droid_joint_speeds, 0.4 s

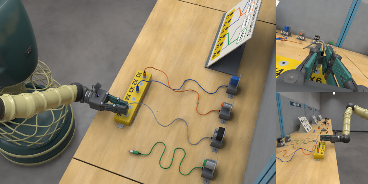R joints 123 35 38 130 -5 83 131, 776 -140 91, 100 2 2, 2 -100 0, 13. Torso joints 494. Camera 1155 -894 1373, -22 54 -81, 92 39 0

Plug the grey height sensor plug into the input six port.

[-0.03, -0.01, 0.00, -0.01, -0.02, 0.02, 0.01, 1.00, 0.000]
